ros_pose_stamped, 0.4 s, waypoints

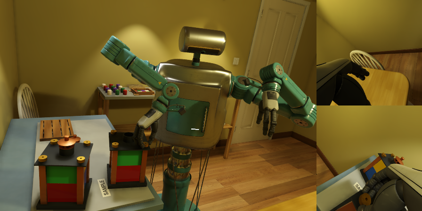R 451 -147 981, -1 0 -100, 72 -69 0, 23, tips 13 26 124, 24 64 125, 7 65 125. L 379 286 1100, 0 0 -100, -100 0 0, 96, tips 15 12 123, 21 -106 124, 4 -106 125. Base. Camera 1240 -11 1384, -95 -12 -29, -16 98 11
right_pose: {position: {x: 0.4513, y: -0.1468, z: 0.9808}, orientation: {x: -0.920, y: -0.393, z: 0.003, w: 0.000}}
right_gripper: {position: 0.0232}
right_thumb: {thumb_x: 0.0133, thumb_y: 0.0260, thumb_z: 0.1241}
right_index: {index_x: 0.0239, index_y: 0.0638, index_z: 0.1247}
right_middle: {middle_x: 0.0067, middle_y: 0.0646, middle_z: 0.1252}
left_pose: {position: {x: 0.3786, y: 0.2856, z: 1.1001}, orientation: {x: 0.707, y: -0.707, z: 0.000, w: 0.001}}
left_gripper: {position: 0.0960}
left_thumb: {thumb_x: 0.0151, thumb_y: 0.0120, thumb_z: 0.1231}
left_index: {index_x: 0.0212, index_y: -0.1057, index_z: 0.1242}
left_middle: {middle_x: 0.0041, middle_y: -0.1062, middle_z: 0.1253}
base: {forward: 0.0000, left: 0.0000, turn_left: 0.000}

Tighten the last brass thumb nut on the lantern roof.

right_pose: {position: {x: 0.4508, y: -0.1468, z: 0.9807}, orientation: {x: -0.662, y: -0.750, z: 0.004, w: -0.001}}
right_gripper: {position: 0.0245}
right_thumb: {thumb_x: 0.0143, thumb_y: 0.0269, thumb_z: 0.1241}
right_index: {index_x: 0.0239, index_y: 0.0656, index_z: 0.1248}
right_middle: {middle_x: 0.0067, middle_y: 0.0673, middle_z: 0.1252}
left_pose: {position: {x: 0.3791, y: 0.2853, z: 1.0997}, orientation: {x: 0.707, y: -0.707, z: 0.000, w: 0.001}}
base: {forward: 0.0001, left: 0.0000, turn_left: 0.000}
